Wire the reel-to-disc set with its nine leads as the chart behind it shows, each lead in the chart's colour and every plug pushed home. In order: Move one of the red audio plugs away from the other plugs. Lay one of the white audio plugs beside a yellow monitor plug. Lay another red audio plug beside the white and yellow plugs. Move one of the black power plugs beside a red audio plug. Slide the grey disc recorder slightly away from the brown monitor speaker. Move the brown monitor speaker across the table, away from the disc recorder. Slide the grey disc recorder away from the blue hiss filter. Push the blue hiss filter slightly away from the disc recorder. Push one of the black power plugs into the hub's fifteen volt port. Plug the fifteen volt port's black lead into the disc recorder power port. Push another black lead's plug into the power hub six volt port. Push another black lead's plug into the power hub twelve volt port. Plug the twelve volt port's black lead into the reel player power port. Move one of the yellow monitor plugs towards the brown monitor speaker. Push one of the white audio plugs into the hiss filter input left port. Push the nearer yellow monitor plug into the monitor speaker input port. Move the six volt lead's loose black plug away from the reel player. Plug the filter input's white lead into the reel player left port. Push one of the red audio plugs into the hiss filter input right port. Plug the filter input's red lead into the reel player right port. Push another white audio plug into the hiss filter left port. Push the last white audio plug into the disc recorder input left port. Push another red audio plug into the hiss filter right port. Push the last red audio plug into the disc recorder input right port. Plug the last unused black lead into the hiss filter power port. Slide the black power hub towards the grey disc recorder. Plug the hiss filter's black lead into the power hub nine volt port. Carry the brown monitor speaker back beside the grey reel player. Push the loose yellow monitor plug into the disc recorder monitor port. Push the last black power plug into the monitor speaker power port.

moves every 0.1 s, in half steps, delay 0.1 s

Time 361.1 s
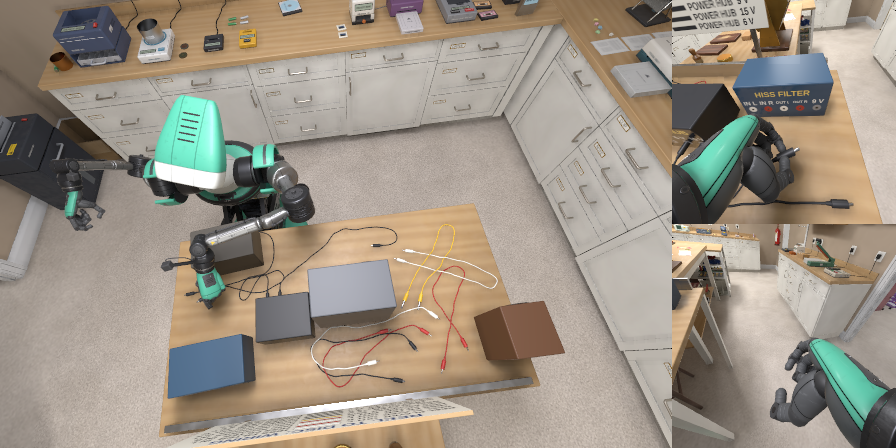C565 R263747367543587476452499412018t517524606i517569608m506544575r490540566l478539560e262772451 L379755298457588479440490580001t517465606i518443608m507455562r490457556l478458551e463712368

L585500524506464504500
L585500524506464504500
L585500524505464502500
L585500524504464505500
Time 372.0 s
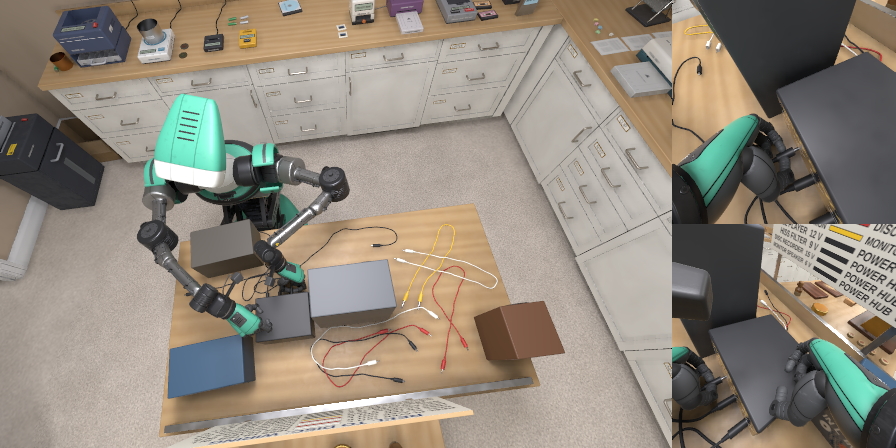C565 R431754283526594522566500425013t518527603i518565605m506544572r490540564l479540558e339728343 L448771306477588459405471493000t518465606i518443608m507455562r490457556l478458551e488724389

L502500479498496501500
L501500478498494501500
L502500475
R505526496 L501500473500496500500t504477484i505523482
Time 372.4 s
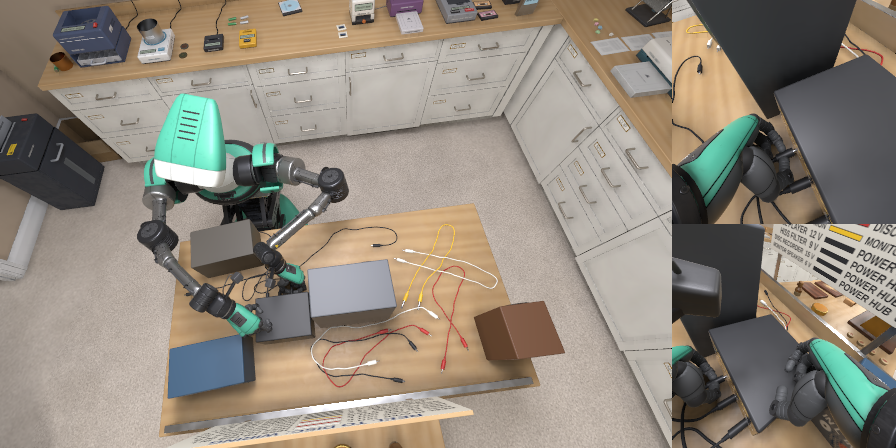C565 R431754283526594522566499425013t518527603i518565605m506544572r490540564l479540558e339728343 L448771304478588458405471490000t517464606i518443608m507455562r490457556l478458551e487724387

L502502475500496500500
L502502475498496501500
hold
L502504479500500500500
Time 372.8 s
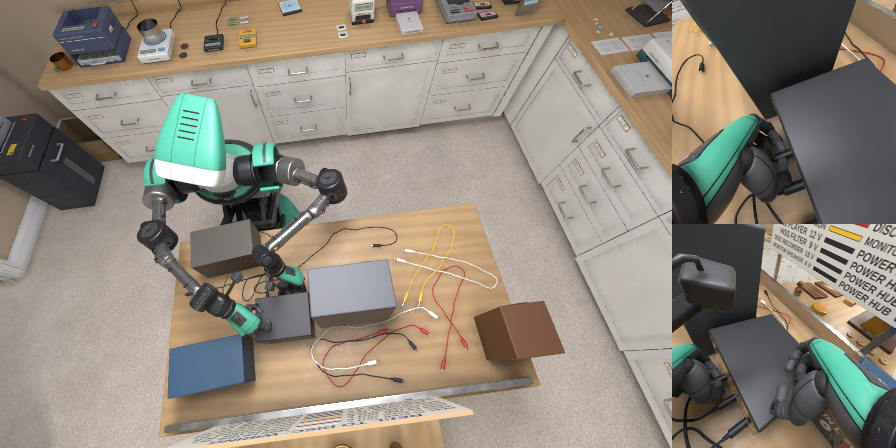C565 R431754283526594522566499425012t518528603i518566605m506544572r490540564l479540558e339728343 L448770302479588457405471487000t514464605i518443609m507455562r490457556l478458551e486723386

R507528495
hold
R507524495 L502502484500504500500t504487493i503515491
R507516495 L502502495500508500500t500499499i500502499
R503500497 L501502502500510500500t500501500i500499500
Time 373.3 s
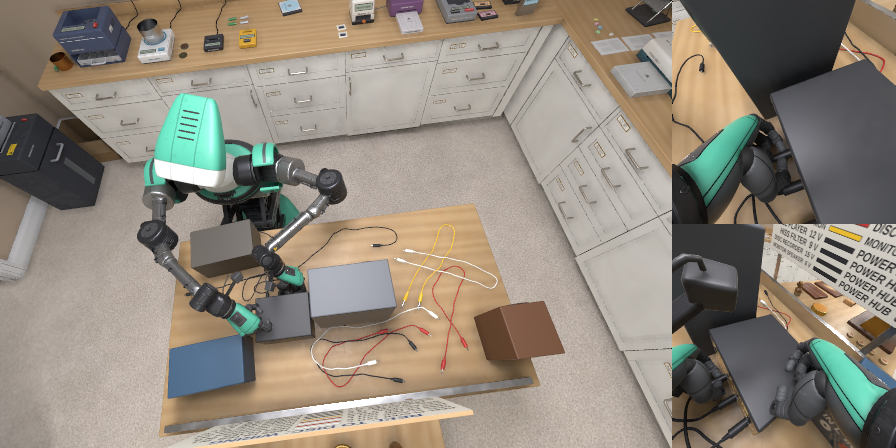C565 R431754283526594522566499425013t518527603i518566605m506544572r490540564l479540558e339728343 L448770302479588457405471488000t513464605i518443609m507455562r490457556l478458551e486723386

R498478501 Lt500502500i500499500
R484454509500504500500 L499502503t500503500i500498500
R465434524499510498500t499499501i500501500m500500502r500500502l500500501 L498494510t500503500i500498500
R446432537501514497500 L497484519t501508502i499491499m500501504r500501502l500501501
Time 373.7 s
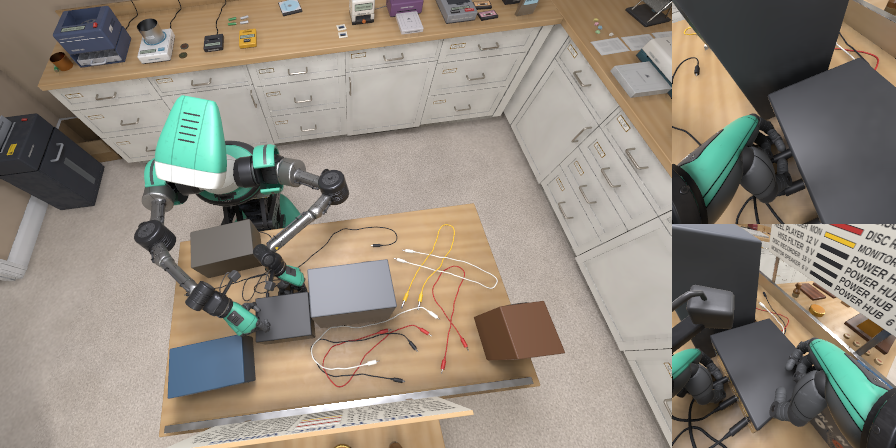C565 R428746285527594522563500423016t517525606i517569608m506544573r490540565l479540558e334724342 L448770303477588458405471491005t513467605i518440609m507455562r490457556l478458551e487724387

R434432544501516497500e403458497 L497474528500502500500t502512501i499488499m500501506r500502506l501502505
R424440546502518499500l500499501e398458507 L493470529499508498500t503508501i499491499m500500506r500501505l500501504
R417456550502520499500e392470512 L491472524497516499500m499500506r500501503l500500504
R411474550504518498500e392480517 L486474513497524499500m499500505r500500502l500501504
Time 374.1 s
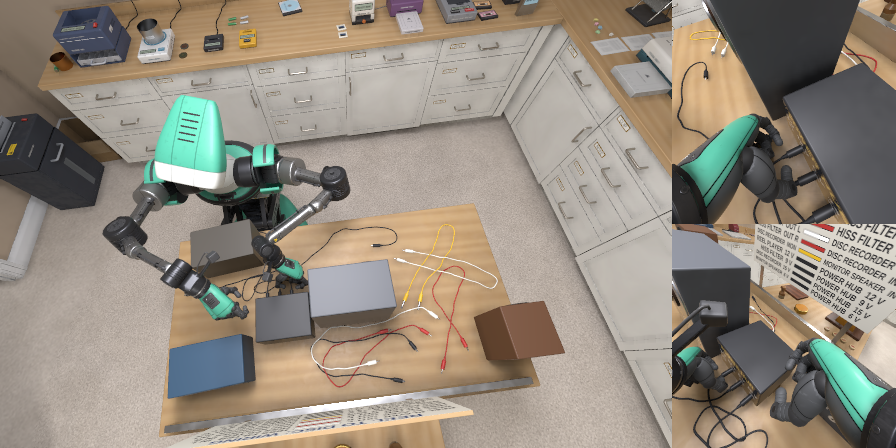C565 R415735293530593519554499416017t517525606i517569607m506544574r490540566l478539559e318717342 L447765308476588458404472495020t516477607i517429608m507456569r490459561l478460555e488723390

R403490549504518498500e390492522 L485476505497530497500m500501504r500500502l501501504
R399498549504518498500e389496531 L485476500497534497500m500501503r500500502l501501503
R399502549502518499500 L485478500495536498500r500500502
R399500549502518499500 L485476500495536498500m500500501r500500502
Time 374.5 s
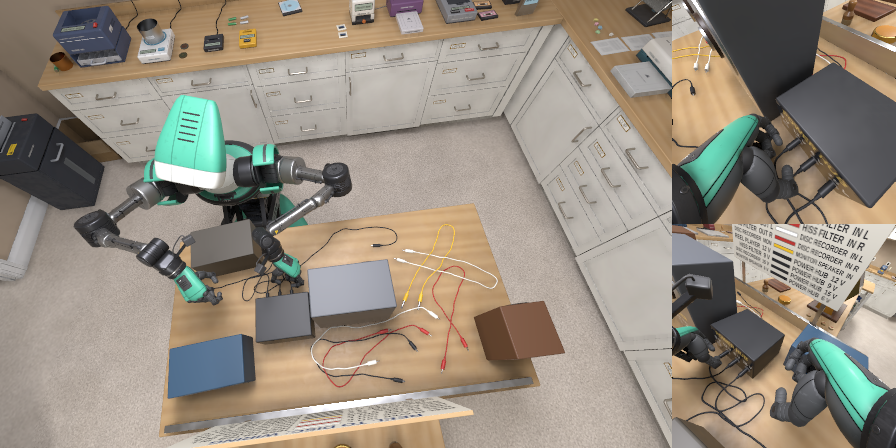C565 R395733303535593515542499409017t517525606i517569607m506544574r490540566l478539560e295715347 L444759309469587462405473517019t517477607i517429608m506457574r490459563l479461559e490723394

R399498549504520498500 L485476500495536498500e509500520
R399500549504520498500 L483476501496536500500r500501501e509500520
R399500549502518499500 L483476501494534501500r500501501e509502520
R399500549502518499500 L482478499494534501500
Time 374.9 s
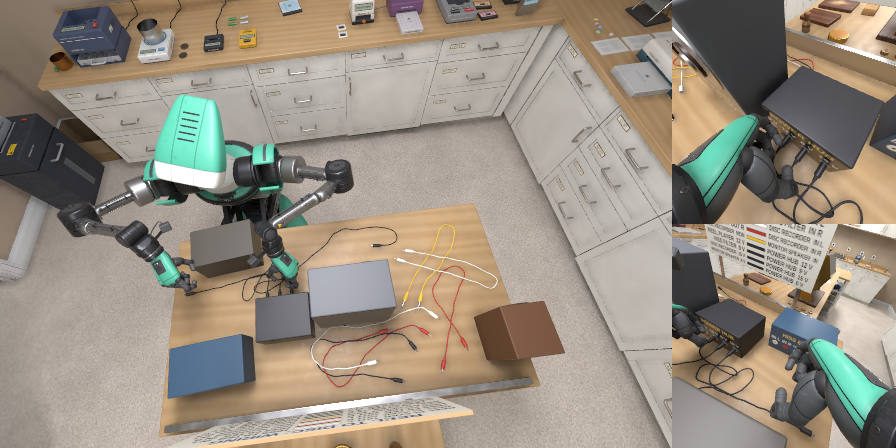C565 R372733314539592510527499404017t517525606i517569607m506544574r490540566l478539560e270718360 L440753309460586469414476545019t517477607i517429608m506457574r490460565l479461559e492724399

R397500549502518499500 L479480498494536501500
R397500549502518499500 L472484497496536500500
R399500549502518499500 L462490497495536498500
R399498549502520499500 L450494496495536498500
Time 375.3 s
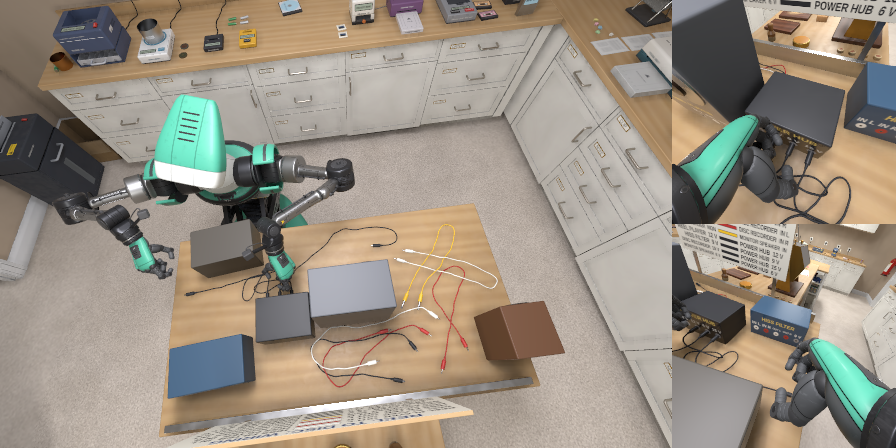C565 R351733324542591504513499401017t517525606i517569607m506544574r490540566l478539560e255725375 L434750309453585477428479566019t517477607i517429608m506457574r490460566l479461559e493724400

R397498549502520499500 L445498494495536498500
R398500551502518499500 L443498494495536498500
R400500550502518499500 L443500494495536498500
R400500550502518499500 L443500494496536500500e487488480
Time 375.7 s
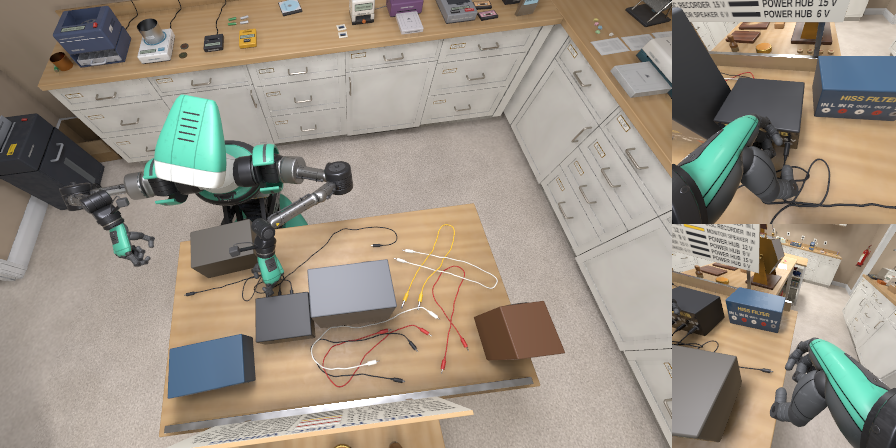C565 R333733333543590499500499400017t517525606i517569607m506544574r490540566l478539560e247733389 L423750308451586485445482582019t517477607i517429608m506457574r490460566l479461559e492724397

R397500549502518499500 L440500493496536500500e486488478
R397500549502518499500 L440498493494536501500
R397498549502520499500e499562572 L442498493494538501500
R400498550502520499500e505556572 L443498494494538501500
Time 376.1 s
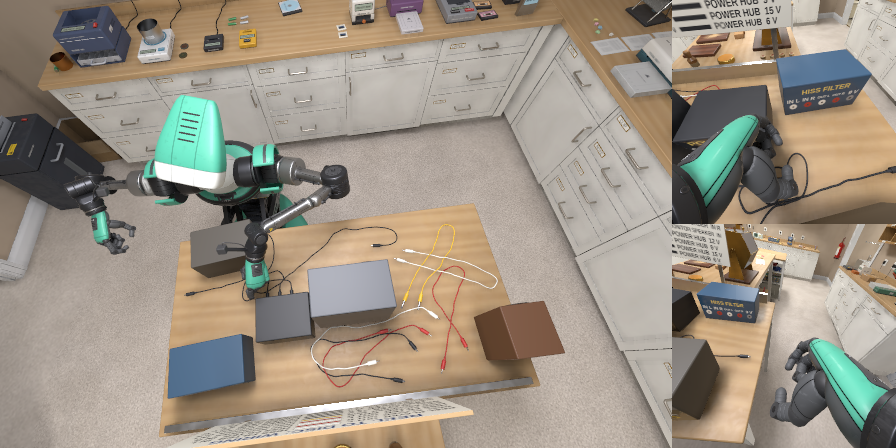C565 R312733342544589493487499401017t517525606i517569607m506544574r490540566l478539560e243745408 L410750307449586496468486594019t517477607i517429608m506457574r490460566l479461559e489722391

R400500550502518499500e511552574 L443500494494536501500
R398498551501518497500e516542582 L440498493494536501500
R397502554502520499500e521538572 L437510495496536500500
R402506550500520500500e526532569 L429516492496536500500
